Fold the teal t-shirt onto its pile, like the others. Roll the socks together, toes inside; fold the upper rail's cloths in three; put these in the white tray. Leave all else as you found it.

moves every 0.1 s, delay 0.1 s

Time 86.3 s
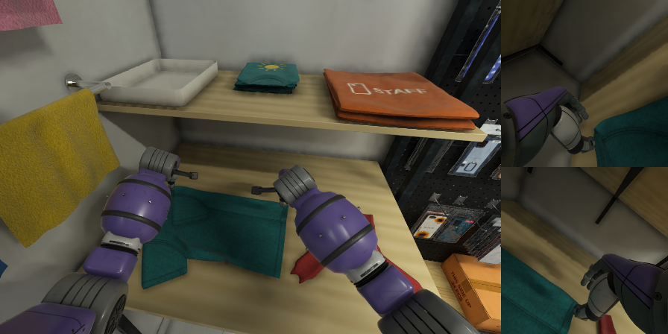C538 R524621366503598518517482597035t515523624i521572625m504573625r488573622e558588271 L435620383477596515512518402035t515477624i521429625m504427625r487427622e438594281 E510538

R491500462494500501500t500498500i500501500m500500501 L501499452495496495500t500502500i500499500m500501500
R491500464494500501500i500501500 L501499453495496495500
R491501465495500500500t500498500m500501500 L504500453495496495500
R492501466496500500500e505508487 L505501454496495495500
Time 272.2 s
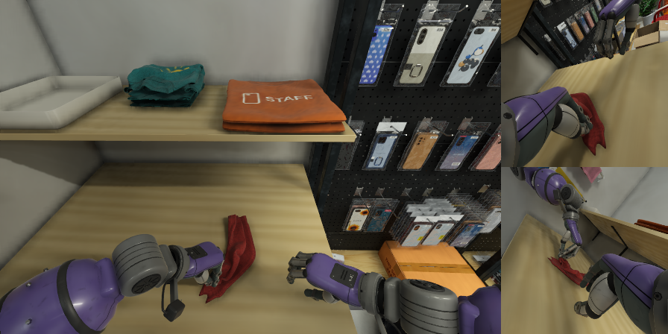C536 R528623309468590530426457551028t515525624i521569625m504569625r487569622e619560247 L477629315499600499433498426000t513454624i522452625m504444625r488453622e401586255 E500536

L501496501
hold
hold
hold
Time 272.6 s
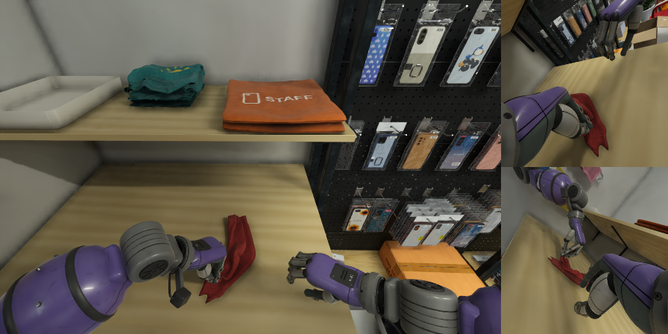C536 R528623309468590530426457551028t515525624i521569625m504569625r487569622e619560247 L478628315496600496433495426000t513454624i522452625m504444625r488453622e402585257 E500536

L501499501497500502500
L502498503495500504500
L504495505492500507500
L504494506489500510500
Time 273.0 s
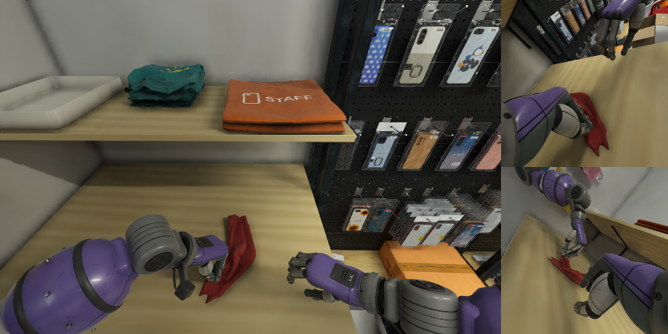C536 R528623309468590530426457551028t515525624i521569625m504569625r487569622e619560247 L478627316492599491433488426000t513454624i522452625m504444625r488453622e403585259 E500536

L505493506488500511500
L506495507488500511500
L507497508489500510500
L508498509490500510500
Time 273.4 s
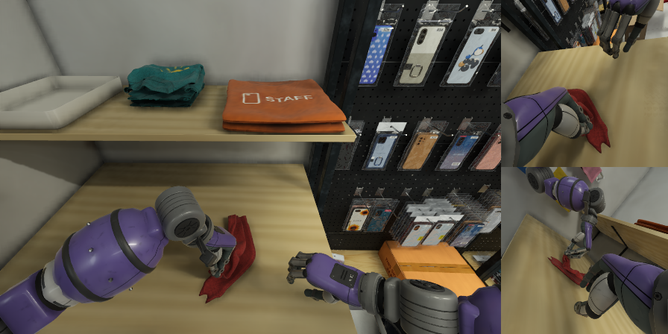C536 R528623309468590530426457551028t515525624i521569625m504569625r487569622e619560247 L479625318477594475437466430000t513454624i522452625m504443625r488453622e413584271 E500536

L509500510491500509500
L509503510492500508500
L509505510493500506500
L508507509494500506500
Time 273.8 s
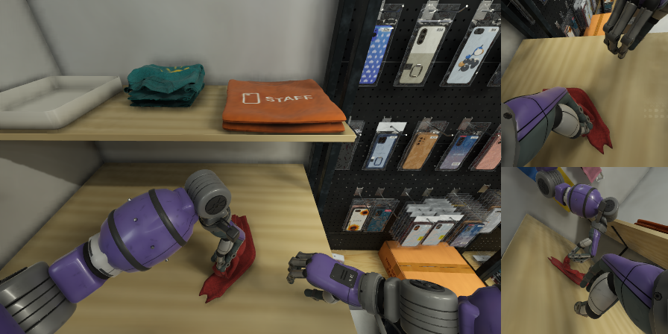C536 R528623309468590530426457551028t515525624i521569625m504569625r487569622e619560247 L483625321466586463442450436000t513454624i522452625m504443625r488453622e424581280 E500536

L507509508495500505500
L506509507497500504500
L505510506497500503500
L505510506497500502500
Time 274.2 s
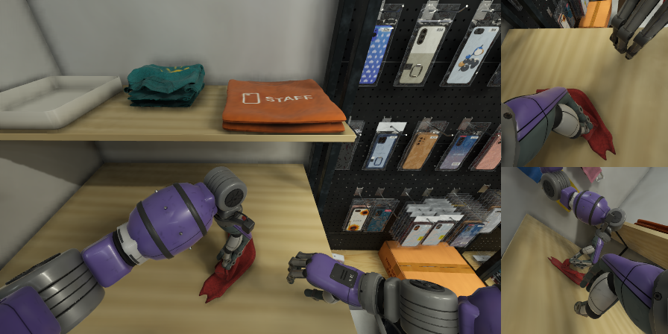C536 R528623309468590530426457551028t515525624i521569625m504569625r487569622e619560247 L485628324461581457446442440000t513454624i522452625m504443625r488453622e432580285 E500536

L505509505498500502500
L503507503
L502504501
L500501500500500500500
